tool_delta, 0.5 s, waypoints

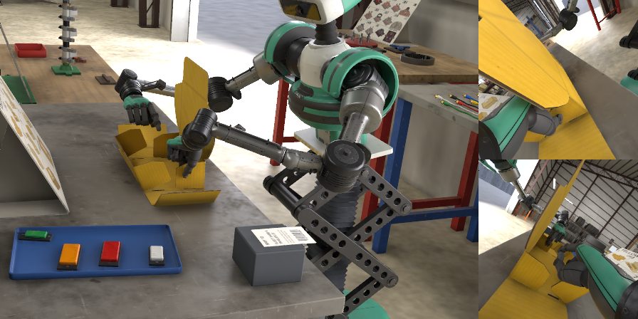R -201 617 1869, 29 83 -48, 26 -55 -79, 0, tips 33 78 95, 29 109 122, 5 40 64, -10 38 58, -22 37 55. L -79 641 1651, -8 98 17, 35 18 -92, 0, tips 12 -44 121, 21 -54 125, 8 -55 126, -10 -43 55, -22 -42 51. Base. Camera 688, 3 34 94, 100 -9 0

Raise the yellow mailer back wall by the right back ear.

R503502501500500500500t500501500i500500500m500500501r500500500l500500500 L502503510499501500501t507472484i499519491m496518489r500500500l500500500 B500500500
